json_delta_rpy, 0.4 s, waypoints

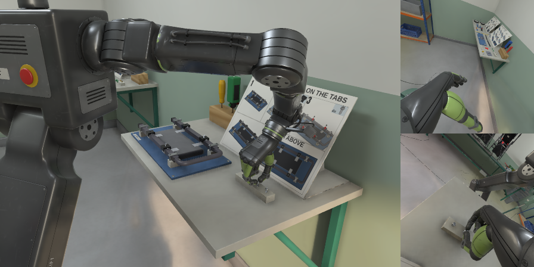R 206 -489 26, 0 0 -100, -77 64 0, 0, tips 18 35 106, 19 54 108, 6 43 66, -10 40 59, -21 40 53. L 332 480 368, 57 -50 -65, -45 -85 26, 96, tips 15 12 123, 21 -106 124, 4 -106 125, -13 -107 122, -28 -104 102. Base. Camera -515 -598 467, 87 33 -37, 36 -93 0

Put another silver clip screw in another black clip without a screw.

{"right": {"position": {"x": 11.7, "y": 22.5, "z": 35.3}, "thumb": {"thumb_x": -0.1, "thumb_y": 4.5, "thumb_z": -2.1}, "index": {"index_x": 0.3, "index_y": -3.9, "index_z": -2.1}, "middle": {"middle_x": 0.0, "middle_y": 1.0, "middle_z": -1.0}, "ring": {"ring_x": -0.4, "ring_y": 0.4, "ring_z": -0.3}, "little": {"little_x": 0.5, "little_y": 0.1, "little_z": -0.4}}, "left": {"position": {"x": -0.2, "y": -0.1, "z": 0.2}}, "base": {"forward": -0.1, "left": 0.0, "turn_left": 0.0}}
